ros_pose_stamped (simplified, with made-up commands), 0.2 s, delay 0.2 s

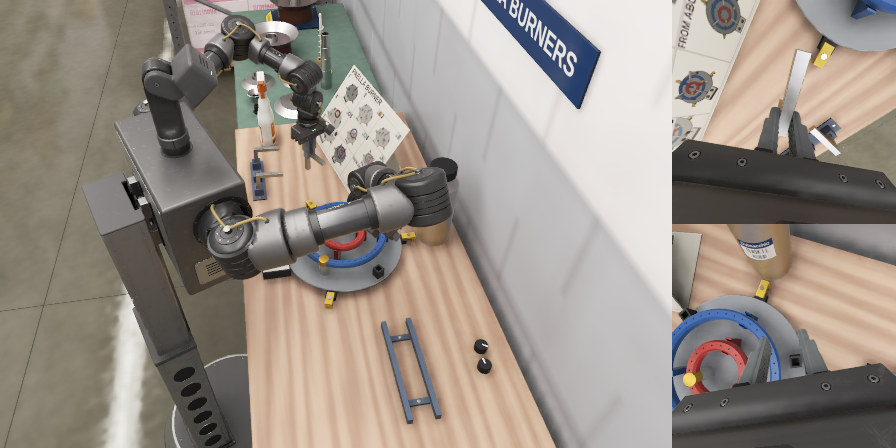R 529 -162 1069, 49 10 -87, 21 -98 0, 36. L 518 289 1060, -1 3 -100, -98 -18 1, 13. Base. Camera -119 -965 2138, 36 61 -71, 86 -52 -1
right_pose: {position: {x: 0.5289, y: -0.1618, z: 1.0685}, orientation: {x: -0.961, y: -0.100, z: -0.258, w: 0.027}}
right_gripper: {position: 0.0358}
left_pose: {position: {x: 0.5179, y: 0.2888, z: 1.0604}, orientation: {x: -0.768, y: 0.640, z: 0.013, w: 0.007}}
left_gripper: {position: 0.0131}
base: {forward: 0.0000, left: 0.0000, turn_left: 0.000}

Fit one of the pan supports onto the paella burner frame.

right_pose: {position: {x: 0.5285, y: -0.1618, z: 1.0688}, orientation: {x: -0.961, y: -0.100, z: -0.258, w: 0.027}}
left_pose: {position: {x: 0.5421, y: 0.2238, z: 1.0642}, orientation: {x: -0.649, y: 0.761, z: 0.006, w: 0.007}}
left_gripper: {position: 0.0000}
